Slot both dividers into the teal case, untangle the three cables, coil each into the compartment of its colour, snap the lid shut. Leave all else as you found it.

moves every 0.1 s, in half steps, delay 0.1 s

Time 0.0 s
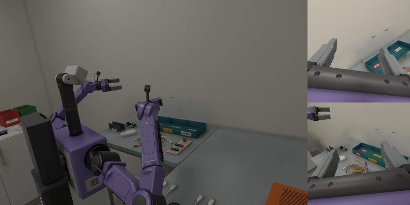C515 R486566508500507600599488501094e480619392 L436557619596507527523534409094e317605604

hold
R500498500 L500498500
R500492500e500492500 L500490500e500492500
R500482500e500482500 L500480500e500482500
R500470500e500470500 L500470500e500470500
R500458500e500458500 L500460500e500458500
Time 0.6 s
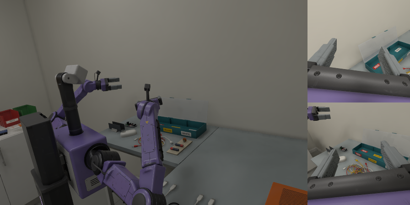C515 R486564508500507600599488501094e480618392 L436556619596507527523534409094e317604604

R500448500e500448500 L500448500e500448500
R500438500e501438502 L500438500e501440502
R500430500e504434502 L500430500e503436500
R500430500e504434502 L500432500e503436500
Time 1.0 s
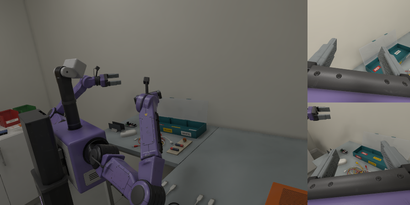C515 R486556508500507600599488501094e481611392 L436547619596507527523534409094e317597604

R500436500e501438502 L499436498e501438502
R500440500e500440500 L499440498e500440500
R500442500e499440498 L500442500e500440500
R499440498e499440498 L500440500e500440500
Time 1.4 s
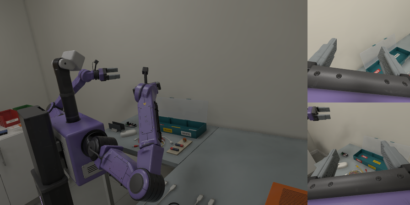C515 R486546508500507600599488501094e481601392 L436537619596507527523534409094e317587604

R500440500e500440500 L500438500e500440500
R500442500e500442500 L500440500e500440500
R500440500e500440500 L500440500e500440500
R500438500e500440500 L500440500e500440500
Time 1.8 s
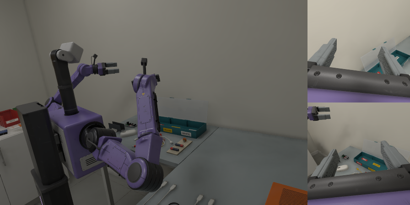C515 R486537508500507600599488501094e481591392 L436528619596507527523534409094e317578604

R500440500e500440500 L500440500e500440500
R500438500e500440500 L500440500e500440500
R500438500e500440500 L500438500e500440500
R500440500e500440500 L500440500e500440500
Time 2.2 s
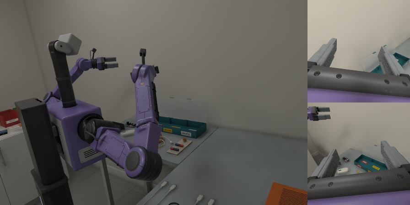C515 R486527508500507600599488501094e481582392 L436519619596507527523534409094e317569604

R500442500e500440500 L500440500e500440500
R500442500e500442500 L500442500e500440500
R500442500e499442498 L500442500e500440500
R500438500e500440500 L500440500e500440500
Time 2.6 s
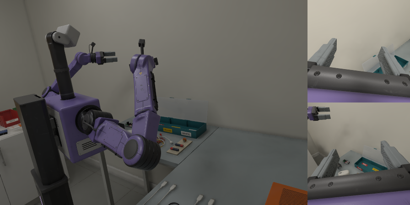C515 R486518508500507600599488501094e481573392 L436509619596507527523534409094e318559604

R500440500e499440498 L500440500e500440500
R499438498e500440500 L499438498e500440500
R500442500e500442500 L499440498e500440500
R500440500e500440500 L500440500e500440500
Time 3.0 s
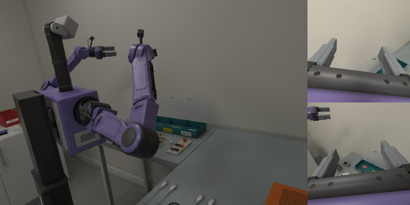C515 R486509508500507600599488501094e481563392 L436500619596507527523534409094e317550604

R500440500e500440500 L500440500e500440500
R500444500e499442498 L500444500e499442498
R498450501e496448498 L500450500e496446498
R498460501e496458498 L500460500e496456498
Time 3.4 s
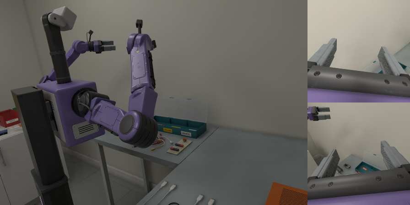C515 R486500508500507600599488501094e481554392 L436491619596507527523534409094e317541604

R500472500e496470498 L500472500e496468498
hold
R502492499
hold
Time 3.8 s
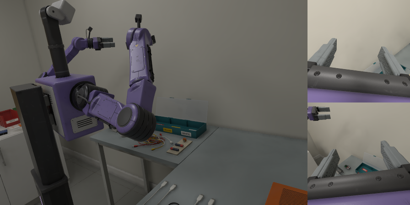C515 R486496508500507600599488501094e480549392 L436487619596507527523534409094e317535604

hold
B501500500
B510500500
L500498500 B525500500
B539500500
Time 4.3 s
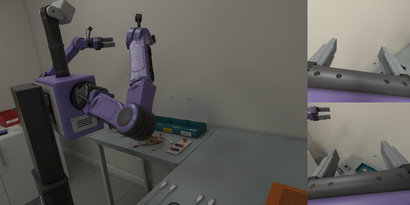C515 R486495508500507600599488501094e481549392 L436486619596507527524534409094e318535605

B547500500
B546500500
B536500500
B519500500
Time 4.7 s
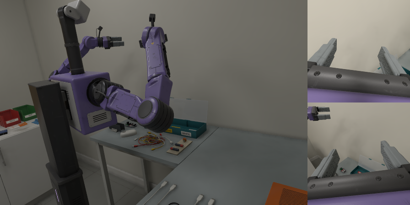C515 R502496521500507600599489501094e495549404 L452487632596507527523534409094e332535616

hold
hold
hold
hold
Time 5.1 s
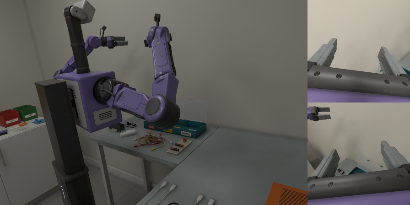C515 R504495523500507600599488501094e499548407 L454486634596507527523534409094e336535619

hold
hold
R496498498
hold
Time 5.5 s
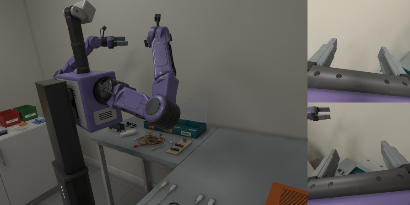C515 R505496523500507600599489501094e499549407 L455487635596507527523534409094e335535619

hold
hold
R516528501490502500500 L496532498500504510460
R526556498480504500500e490502493 L486564491500506517460
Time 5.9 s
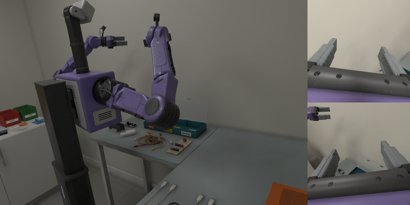C515 R505495523500507600599488501094e499548407 L454487634596507527523534409094e335535619

R540592498467506499500 L474604484500510530466
R550616498457506499500 L469630481500514537500
R555634497453508500500 L465648479500516544500
R558642498451508501500 L464656477500520547500
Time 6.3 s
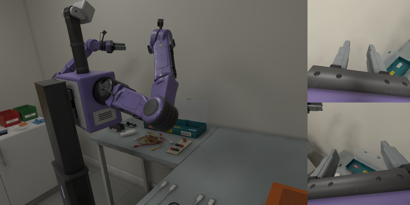C515 R510506523502520598599488500094e497549406 L451499633595519523515536408040e332540617

R553648498453508500500 L462660475500520547500
R549648499453508500500 L460658475500520547500
R544650500454508498500 L460658475498522546500
R543650501454508498500 L458658476497522547500
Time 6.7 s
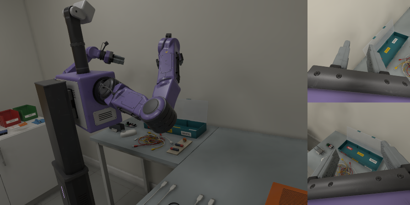C515 R518529523506544590599488499094e496550405 L445524629590541514497538408040e327548612

R537650500457508499500 L458658476497522547500e475516469
R531652502457508499500 L458658476497524547500
R523652501460506499500 L456656477496524545500
R517652500460506499500 L455656476496524545500
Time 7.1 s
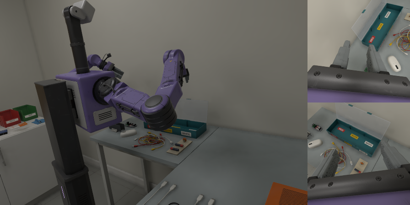C515 R525552523509563577599488498094e497547406 L439548626578562504477534409040e323552607

R510652497460506499500 L454656477495524544500
R503652493460508499500 L455656476495526544500
R491650487462508498500 L454654477495526544500
R480646480462506498500 L452652475495526544500
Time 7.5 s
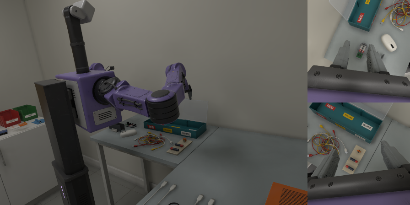C515 R527576523511578561599487498094e501544408 L432573622562578493459525412040e321552604

R462640468460504502500 L452652475493526542500
R448630459458504506500 L452648475493526542500
R444612457459502508500 L458634479494524536500
R449590460464502509500 L463612483495522531500
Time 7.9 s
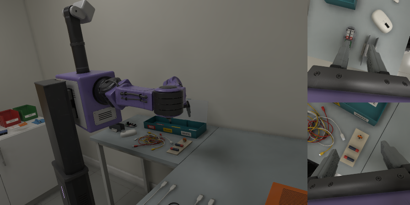C515 R522598519512589543599488497094e506542412 L425596619541590483443511419040e322549606

R466558473 L475576489495514521500
R481532484
R491512491494500502500 L492516496
hold
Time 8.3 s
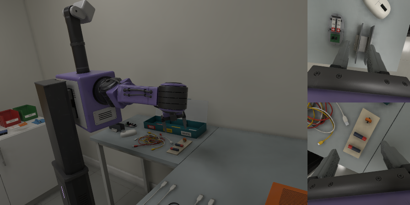C515 R516610514509595529600491498094e509540416 L421611617527594477434500424040e325547610

R499500498 L499500498
hold
hold
hold
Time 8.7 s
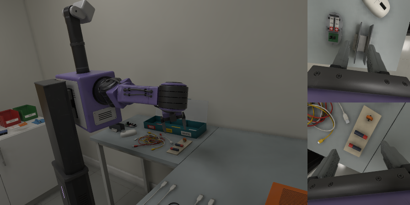C515 R515610514509596528600491498094e510540416 L420611616526594477434500425040e325547610

L502518499501500502479
L500540497
L501566494501502502500
L501582494
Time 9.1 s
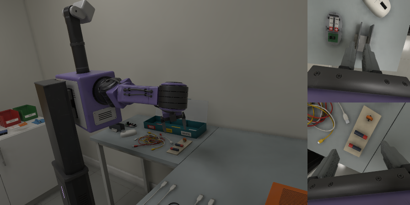C515 R515610514509596528600491498094e510540416 L420613616525594477434500425019e326547611

L501582494
L500574497
L499562498
L499554498
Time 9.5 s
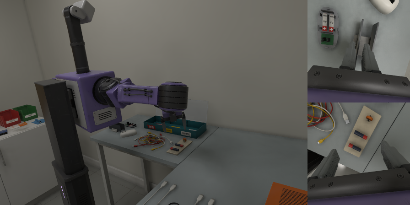C515 R516610514509596528600491498094e510540416 L421626616525594477434499425019e329546614

L500538500
L500522500
hold
hold
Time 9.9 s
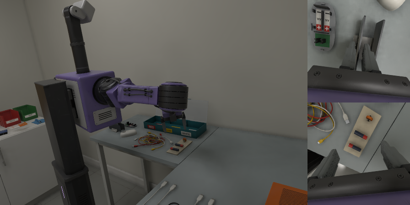C515 R516610514509596528600491498094e510540416 L421632615525594477434500425019e332545616

hold
L500500500500500500481
hold
hold
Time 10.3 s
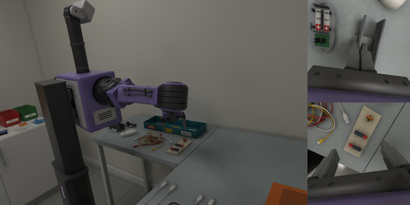C515 R515610514509596528600491498094e510540416 L421633615525594477434500425006e332545616

hold
hold
hold
hold
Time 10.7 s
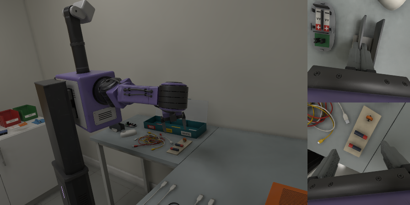C515 R515610514509596528600491498094e510540416 L421633615525594477434500425005e332545616

hold
hold
L500476500
L500450500
L504418499
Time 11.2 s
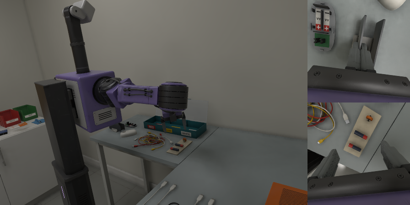C515 R516610514509596528600491498094e510540416 L421632615525594477434500425005e332545616

L512402499500498500500
L522412499500490500500
L530432500500480500500
L537456503500466500500
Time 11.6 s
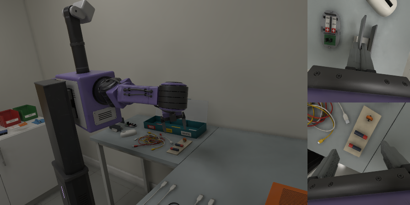C515 R515610514509596528600491498094e510540416 L422619615526594478435500424005e328546613

L541470505500456500500
L546480506499450498500
L550486504499448498500
L554492506499446498500
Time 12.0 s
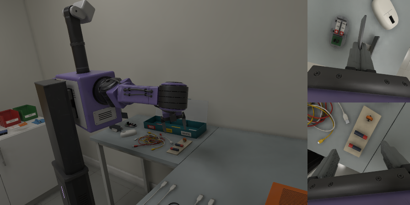C515 R515610514509596528600491498094e510540416 L428613616529594484451500413005e330545615

L556494506500446500500
L557494508502446499500
L559494507502446499500
L558496505500446497500
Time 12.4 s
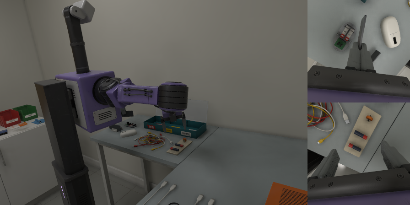C515 R515610514509596528600491498094e510540416 L436612617533594492478500402005e336542620

L558496505499446498500e560482535
L556496506499446498500
L556496506500446500500
L556496506502444499500
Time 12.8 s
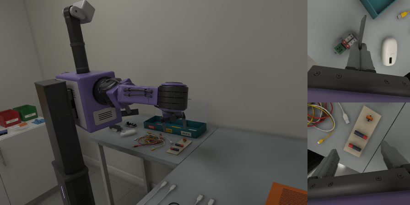C515 R515610514509596528600491498094e510540416 L445612618534594502507500400005e346539625

L556496506502444499500
L555496504500446497500
L555496504499446498500
L554496503499446498500
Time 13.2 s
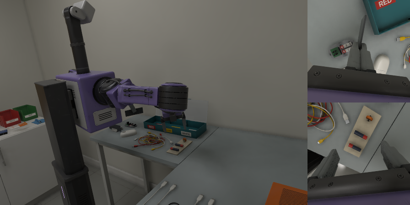C515 R516610514509596528600491498094e510540416 L454611619532594512535500406005e358536629

L553496501500446500500
L553496498500446500500
L554496496502448499500
L559496489502454499500
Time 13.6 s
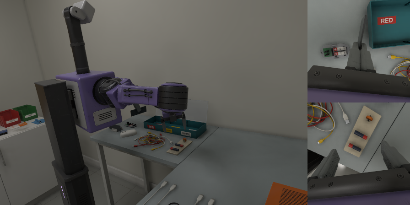C515 R516610514509596528600491498094e510540416 L462611619527594520561500420005e371533631

L566500479500464500500e592500497
L588500461500478500500e609504490
L605502441
L619502426
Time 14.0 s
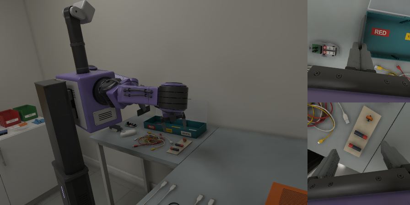C515 R515610514509596528600491498094e510540416 L472610617522594526576500435005e386533631

L624502415
L626502411
L623504408
L626504408
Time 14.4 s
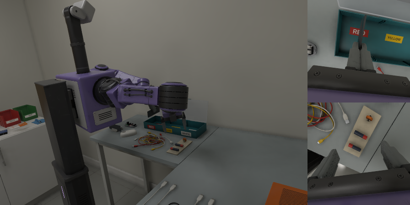C515 R516610514509596528600491498094e510540416 L491611605521594527578501437005e407534625

L625504407
L626504408
L625504410
L621510415
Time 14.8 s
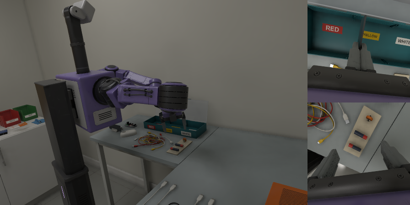C515 R516610514509596528600491498094e510540416 L510612591521594527578501437005e427537612

L614520425
L591536451
L565548477
L539542496
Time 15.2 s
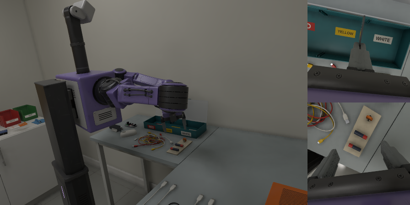C515 R516610514509596528600491498094e510540416 L528615578521594526578501437002e441542594

hold
hold
hold
hold
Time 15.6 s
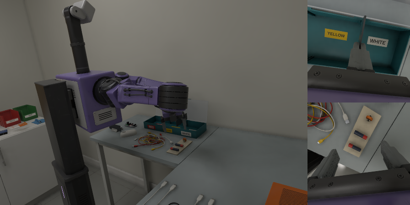C515 R516610514509596528600491498094e510540416 L533620578522594526577500437002e443547588

hold
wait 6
L498504501498500501500
L498510501497498502500
L498514501495498504500
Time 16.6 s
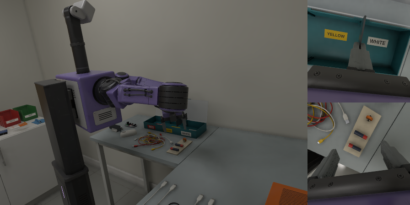C515 R516610514509596528600491498094e510540416 L533620578522594526577500437002e443547588

L498516501495498504500
L498516501495500504500
L498516501
L498516501
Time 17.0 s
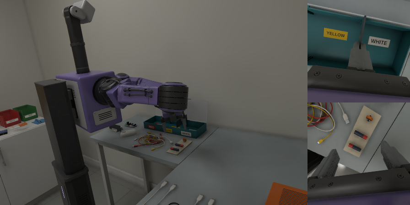C515 R516610514509596528600491498094e510540416 L533622578520595524578500437002e444549587

L500516500
L500514500
L500514500
L500514500
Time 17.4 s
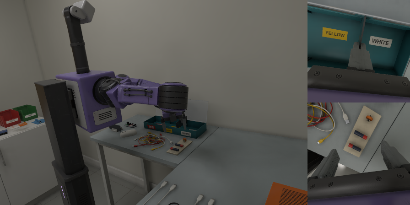C515 R516610514509596528600491498094e510540416 L532625578519595523578500437002e444550586

L500516500
L500516500
L500516500
L500516500
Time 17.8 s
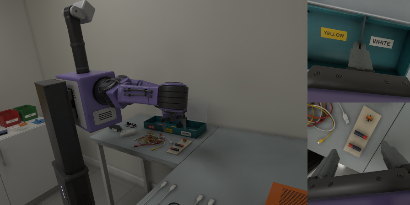C515 R516610514509596528600491498094e510540416 L532627578519595523578500437002e444552585

L500516500
L500516500
L500516500
L500516500
